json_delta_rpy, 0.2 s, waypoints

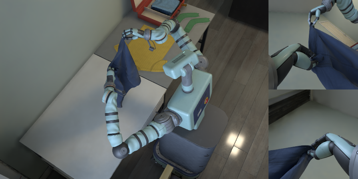R 476 12 773, 77 44 -47, 41 23 88, 0, tips 15 34 103, 17 47 106, 4 44 104. L 478 164 621, 43 -61 -67, -39 54 -75, 1, tips 14 -36 103, 19 -50 105, 3 -50 105. Base. Camera -186 842 1955, 31 -41 -86, -85 -53 -6

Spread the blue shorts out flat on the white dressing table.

{"right": {"position": {"x": -2.1, "y": 0.1, "z": 1.3}, "rotation": {"roll": 0.1, "pitch": -0.1, "yaw": 0.1}, "thumb": {"thumb_x": 3.0, "thumb_y": 28.4, "thumb_z": -16.2}, "index": {"index_x": -1.0, "index_y": -23.1, "index_z": -12.1}, "middle": {"middle_x": 0.0, "middle_y": -7.6, "middle_z": -4.2}}, "left": {"position": {"x": -1.5, "y": -3.5, "z": -1.3}, "rotation": {"roll": 0.3, "pitch": 0.6, "yaw": -0.1}, "grip": 0.00, "thumb": {"thumb_x": 3.3, "thumb_y": -25.7, "thumb_z": -14.4}, "index": {"index_x": -2.2, "index_y": 21.5, "index_z": -10.4}, "middle": {"middle_x": 0.5, "middle_y": 10.4, "middle_z": -5.5}}, "base": {"forward": 0.2, "left": 0.1, "turn_left": 0.0}}
